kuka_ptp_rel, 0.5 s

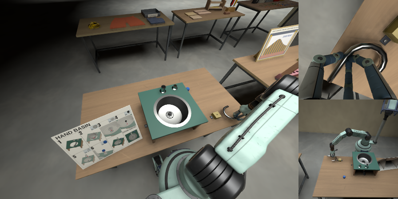R joints 71 63 72 10 44 -84, 171 -584 38, 0 1 -100, 99 11 0, 8, tips 0 -22 146, 3 6 145, -6 5 143. Torso joints 285. Base. Camera 41 190 784, 54 -16 -83, -28 -96 0

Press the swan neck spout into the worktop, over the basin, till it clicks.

PTP_REL {A1 -2.24, A2 -6.59, A3 3.17, A4 -6.72, A5 4.03, A6 2.56}
GRIP(35.8)
